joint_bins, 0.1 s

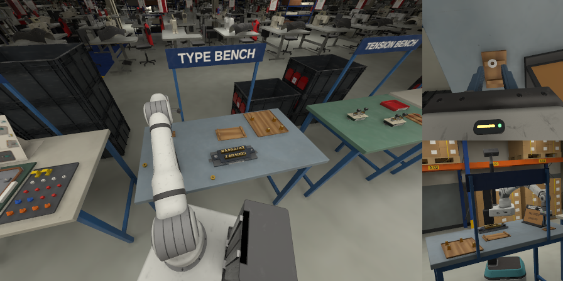R joints 60 65 53 0 62 93, 416 -628 60, 0 0 -100, -45 89 0, 34. Torso joints 594. Base. Head -77 46. Camera -58 72 747, 16 -68 -72, -97 -23 0

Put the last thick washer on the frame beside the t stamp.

128 130 128 128 126 128 79 128 128 128 128 128 128
